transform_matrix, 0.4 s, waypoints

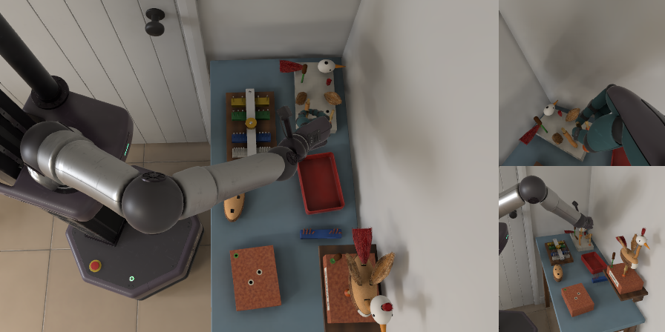R 545 335 1048, -36 64 -69, 87 49 0, 0, tips 15 39 124, 16 56 125, 6 45 62, -10 43 56, -22 42 51. Base. Camera 569 -197 2178, -10 29 -95, 95 32 0
matrix: -0.339 0.871 -0.356 0.545 0.596 0.492 0.635 0.335 0.728 0.003 -0.685 1.048; gripper: 0.000; thumb: 0.015 0.039 0.124; index: 0.016 0.056 0.125; middle: 0.006 0.045 0.062; ring: -0.010 0.043 0.056; little: -0.022 0.042 0.051
base: 0.000 0.000 0.000

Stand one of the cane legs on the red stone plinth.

matrix: -0.236 0.937 -0.258 0.532 0.638 0.350 0.687 0.215 0.733 -0.003 -0.680 1.051; thumb: 0.016 0.049 0.121; index: 0.018 0.046 0.121; ring: -0.011 0.043 0.056; little: -0.021 0.041 0.051
